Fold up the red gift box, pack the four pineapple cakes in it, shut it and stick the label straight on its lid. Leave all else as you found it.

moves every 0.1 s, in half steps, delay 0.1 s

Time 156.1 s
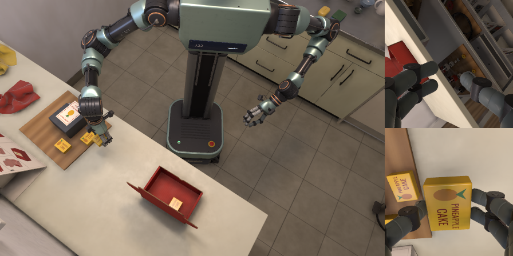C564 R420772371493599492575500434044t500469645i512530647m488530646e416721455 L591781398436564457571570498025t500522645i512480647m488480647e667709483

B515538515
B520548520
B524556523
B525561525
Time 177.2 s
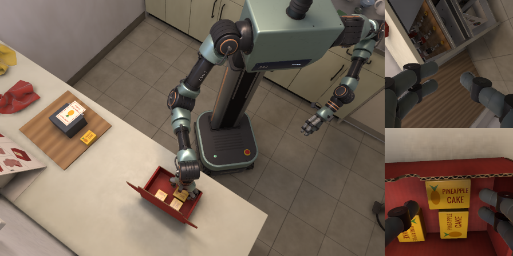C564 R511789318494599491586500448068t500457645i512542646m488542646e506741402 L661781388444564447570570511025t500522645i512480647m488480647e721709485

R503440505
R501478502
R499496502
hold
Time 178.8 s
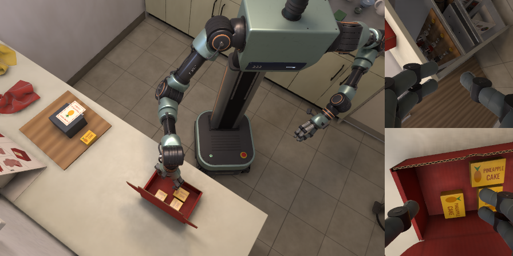C564 R491776329493599492578500438068t500457645i512542646m488542646e492738411 L648781378438564454571570502025t500522645i512480647m488480647e719709467

B506480427
B506482433
B506484440
B504488452
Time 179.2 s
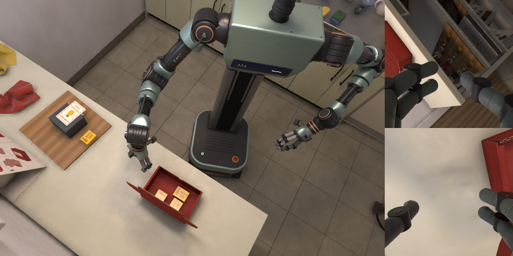C564 R460777350492599493564500423068t500457645i512542646m488542646e478737430 L624781367430564468570570487025t500522645i512480647m488480647e712709439

B503491467
B501496485
hold
hold
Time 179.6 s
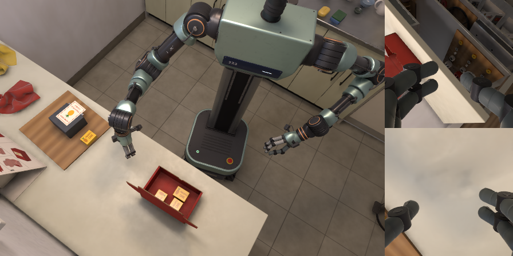C564 R446777363492599494556500417068t500457645i512542646m488542646e472737441 L611781363427564475569570480025t500522645i512480647m488480647e706709426

hold
hold
hold
hold
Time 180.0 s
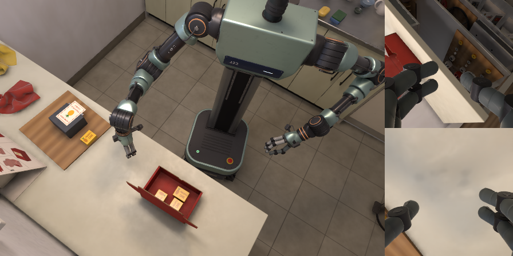C564 R447777363491599494556500417068t500457645i512542646m488542646e472738441 L612781363427564475568570480025t500522645i512480647m488480647e707709426

hold
hold
R473498513500522500500
R442496524500544500500
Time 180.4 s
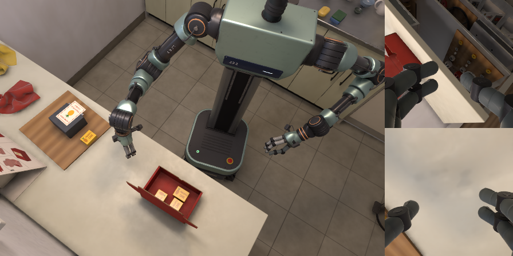C564 R447777363491599494556500417068t500457645i512542646m488542646e472738441 L612781363427564475568570480025t500522645i512480647m488480647e707709426

R424496529500556500500
R426496530500556500500
R428496530500558500500
R428496530499558502500
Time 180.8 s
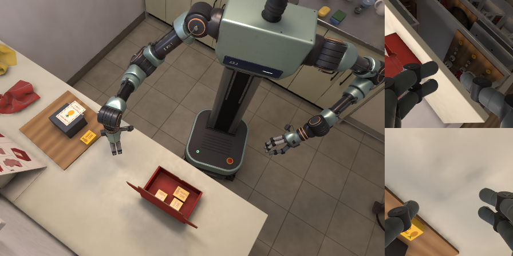C564 R434776368490599498525500403068t500457645i512542646m488542646e465732443 L612781363427564475568570480025t500522645i512480647m488480647e707709426

R431496529498556501500
R428496530500556500500
R428496530500554500500
R428496530500556500500
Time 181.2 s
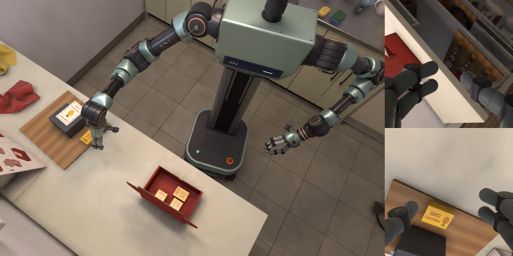C564 R419776374490599502484500401068t500457645i512542646m488542646e460726444 L612781363427564475568570480025t500522645i512480647m488480647e707709426

R431496529499556502500
R436496526499552502500
R459496517499532502500
hold
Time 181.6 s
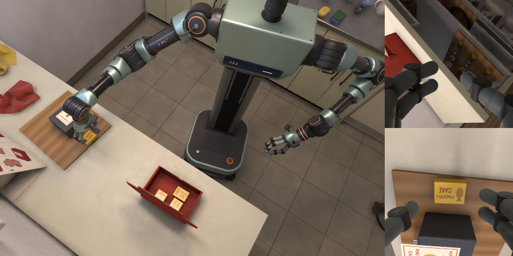C564 R404776380492599505447500415068t500457645i512542646m488542646e456721440 L612781363427564475568570480025t500522645i512480647m488480647e707709426

hold
R501498502
R501504504500500500500t500496500i500504500m500504500
R493530508t500493500i500507500m500507500
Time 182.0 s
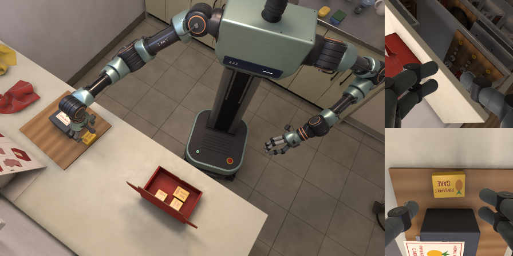C564 R402776380491599506443500418068t500457645i512542646m488542646e456720440 L612781363427564475568570480025t500522645i512480647m488480647e707709426

R488558511
R488574513
R488570511
R493558508499502502500
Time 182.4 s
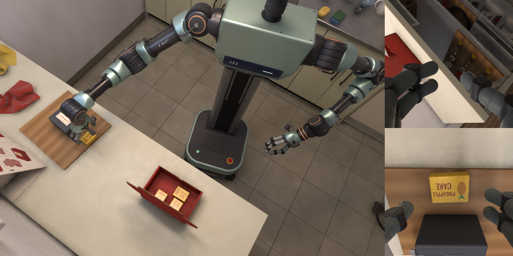C564 R400786382492599506442500418080t500451645i512548647m488548646e458722438 L612781363427564475568570480025t500522645i512480647m488480647e707709426

R496542505
R501538502
R502532501
R502522501
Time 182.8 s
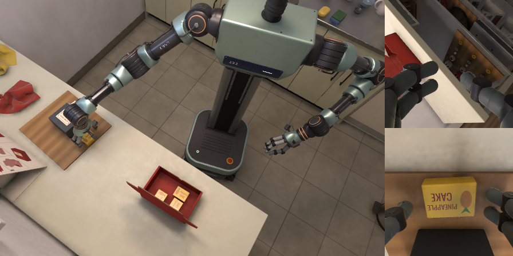C564 R399796383491599506442500419081t500450645i512548646m488548646e460724434 L612781363427564475568570480025t500522645i512480647m488480647e707709426

hold
hold
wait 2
Rt500506500i500495500m500495500
Rt500514500i500488500m500488500
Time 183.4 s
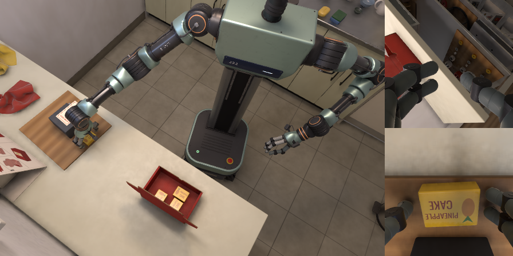C564 R399800383491599506442500419081t500450645i512548646m488548646e461725433 L612781363427564475568570480025t500522645i512480647m488480647e707709426

Rt500513500i500488500m500488500
Ri500488500m500489500
Rt500504500i500495500m500495500
Rt500502500i500499500m500499500
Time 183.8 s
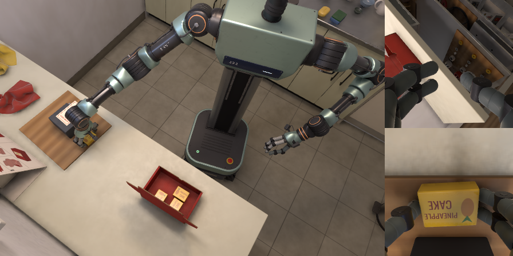C564 R399800383491599506442500419059t500462646i512538647m488538647e461725433 L612781363427564475568570480025t500522645i512480647m488480647e707709426

Rt500506499i500498500m500498500
Rt500510498i500495499m500495499
Rm500494499
Rt500510499i500492499m500492499
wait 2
R501470502
R501440502
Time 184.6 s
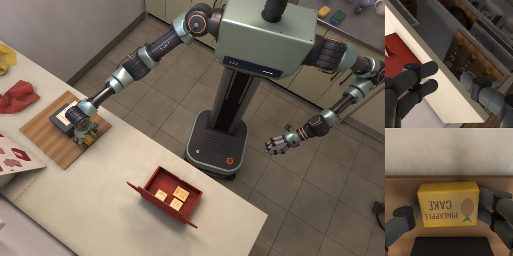C564 R399800383491599506442500419058t500463646i512538647m488538647e461725433 L612781363427564475568570480025t500522645i512480647m488480647e707709426

R501412502
R506402502501496498500
R521410498500480500500
R543436496500464500500
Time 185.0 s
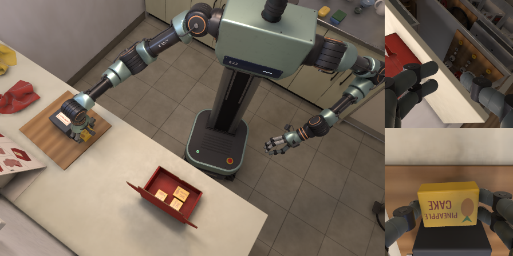C564 R399784383491599506442500418058t500463646i512537647m488537647e457721439 L612781363427564475568570480025t500522645i512480647m488480647e707709426

R562466496501450498500
R568486496501444498500
R570498496501442498500
R569500494500440500500
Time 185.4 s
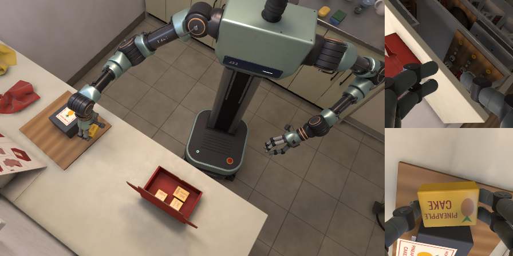C564 R410776382489599503471500404058t500463646i512537647m488537647e455720449 L612781363427564475568570480025t500522645i512480647m488480647e707709426

R568500496500442500500
R568498496499442498500
R566498495499442498500
R568498496501442498500
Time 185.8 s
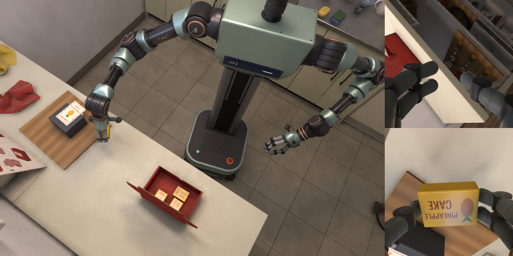C564 R424776381489599498513500401058t500463646i512537647m488537647e456721457 L612781363427564475568570480025t500522645i512480647m488480647e707709426

R571500494500440500500
R564500495500444500500
R540498498500466500500
hold
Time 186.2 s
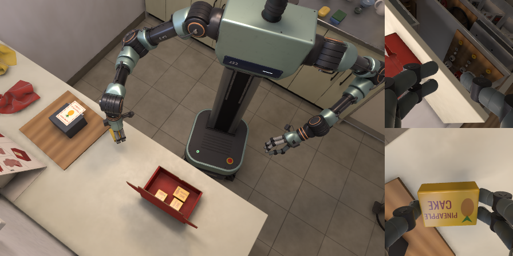C564 R437776379490599494552500415058t500463646i512537647m488537647e458723460 L612781363427564475568570480025t500522645i512480647m488480647e707709426

hold
hold
hold
B500500501
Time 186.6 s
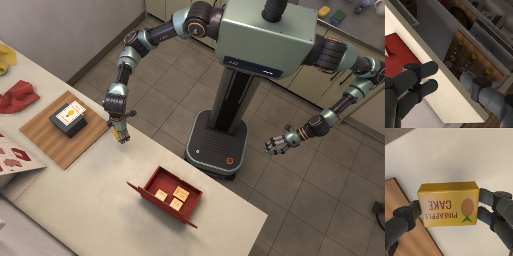C564 R439776379491599494557500418058t500463646i512537647m488537647e458723461 L612781363427564475568570480025t500522645i512480647m488480647e707709426

B499503509
B498507523
B496512539
R506496502500500500500 B495516554
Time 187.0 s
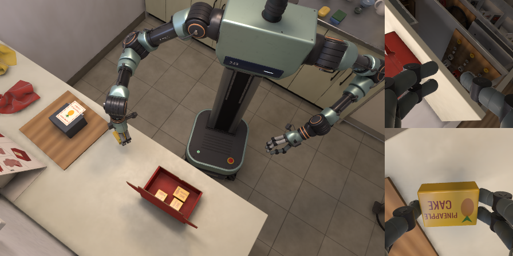C564 R442777375491599494559500419058t500463646i512537647m488537647e459723457 L615781364428564473569570482025t500522645i512480647m488480647e708709430

B494519564
B493521571
B492522574
B493521570
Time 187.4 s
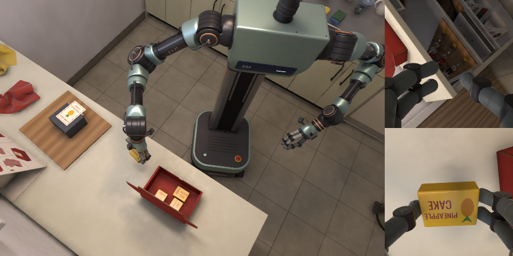C564 R465776352493599492572500431058t500463646i512537647m488537647e467723436 L637781371434564461571570495025t500522645i512480647m488480647e718709452

B494518564
R499498502 B495515552
B496510537
B498506519
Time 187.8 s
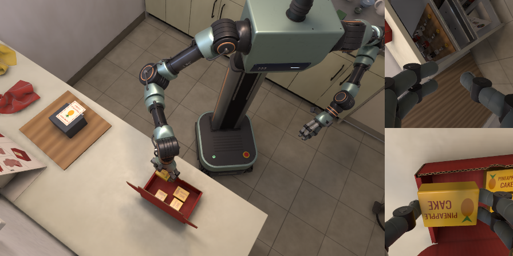C564 R494776333494599491584500445058t500463646i512537647m488537647e480723415 L659781383442564449571570508025t500522645i512480647m488480647e723709478

hold
hold
hold
hold
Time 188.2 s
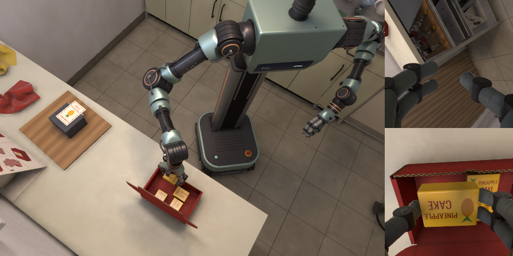C564 R499776330494599491585500448058t500463646i512537647m488537647e483723412 L663781386444564447570570510025t500522645i512480647m488480647e723709482

hold
R499500502
R494524494
R485550487
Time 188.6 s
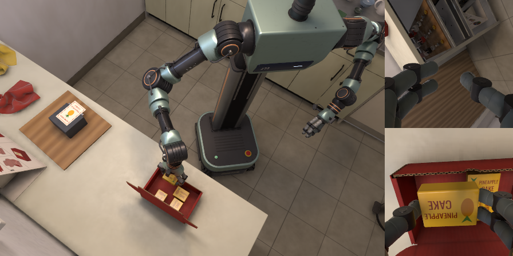C564 R498776330494599491585500448058t500463646i512537647m488537647e483723412 L663781385444564447570570510025t500522645i512480647m488480647e723709482

R487562488
R492560491
R499562498
R500558500
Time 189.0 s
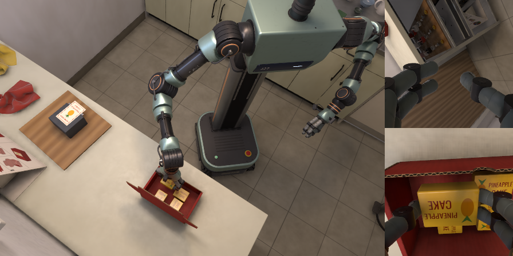C564 R496788327495599491585500448058t500463646i512537647m488537647e489730411 L662781385444564447571570510025t500522645i512480647m488480647e723709482

R498546499
R497536497
R499526498
R499518498
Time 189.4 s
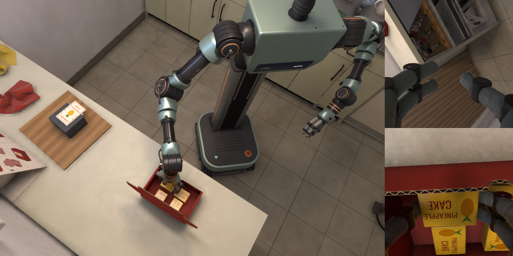C564 R496799327495599491585500448057t500463646i512537646m488537647e494735411 L662781385444564447571570510025t500522645i512480647m488480647e723709482

R500508500
hold
hold
hold
